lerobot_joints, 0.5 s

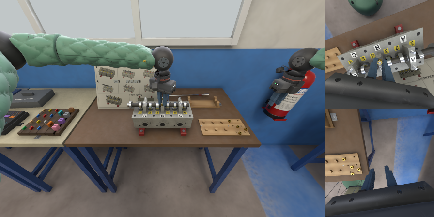R joints -23 115 13 110 108 -71 17, 652 -563 152, 0 0 -100, 14 -99 0, 28. L joints 105 31 -99 116 -80 83 -128, 641 -2 162, 0 0 -100, 53 85 0, 14. Torso joints 562. Base. Head 0 39. Camera 147 -4 532, 77 0 -64, 0 -100 0
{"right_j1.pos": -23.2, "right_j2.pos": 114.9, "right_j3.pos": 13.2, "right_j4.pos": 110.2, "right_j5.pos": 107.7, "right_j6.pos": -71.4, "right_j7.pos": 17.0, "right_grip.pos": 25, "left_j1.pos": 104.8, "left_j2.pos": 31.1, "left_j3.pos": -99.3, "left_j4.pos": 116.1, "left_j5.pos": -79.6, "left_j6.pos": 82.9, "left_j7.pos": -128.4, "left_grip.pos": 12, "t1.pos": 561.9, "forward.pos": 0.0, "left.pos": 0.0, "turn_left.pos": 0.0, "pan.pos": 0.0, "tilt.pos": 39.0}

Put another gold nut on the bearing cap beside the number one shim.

{"right_j1.pos": -23.2, "right_j2.pos": 114.8, "right_j3.pos": 13.2, "right_j4.pos": 110.2, "right_j5.pos": 107.7, "right_j6.pos": -71.4, "right_j7.pos": 17.0, "right_grip.pos": 25, "left_j1.pos": 105.0, "left_j2.pos": 31.1, "left_j3.pos": -99.7, "left_j4.pos": 116.1, "left_j5.pos": -79.4, "left_j6.pos": 82.6, "left_j7.pos": -117.3, "left_grip.pos": 26, "t1.pos": 561.9, "forward.pos": 0.0, "left.pos": 0.0, "turn_left.pos": 0.0, "pan.pos": 0.0, "tilt.pos": 39.1}
